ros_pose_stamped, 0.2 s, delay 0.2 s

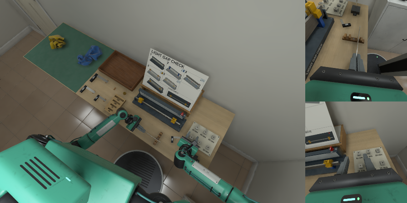R 458 -321 1036, 81 -15 -57, -18 -98 0, 45. L 387 5 912, -14 -75 -64, -98 18 0, 1. Base. Camera 220 -218 2022, 33 21 -92, 40 -91 -6
right_pose: {position: {x: 0.4584, y: -0.3207, z: 1.0364}, orientation: {x: 0.883, y: -0.081, z: 0.460, w: 0.043}}
right_gripper: {position: 0.0451}
left_pose: {position: {x: 0.3874, y: 0.0047, z: 0.9117}, orientation: {x: 0.579, y: -0.697, z: 0.270, w: 0.324}}
left_gripper: {position: 0.0013}
base: {forward: 0.0000, left: 0.0000, turn_left: 0.000}

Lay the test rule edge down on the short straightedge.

right_pose: {position: {x: 0.4588, y: -0.3207, z: 1.0362}, orientation: {x: 0.883, y: -0.082, z: 0.460, w: 0.044}}
left_pose: {position: {x: 0.4676, y: -0.0108, z: 0.9537}, orientation: {x: 0.579, y: -0.697, z: 0.270, w: 0.325}}
left_gripper: {position: 0.0000}
base: {forward: 0.0001, left: 0.0001, turn_left: 0.000}
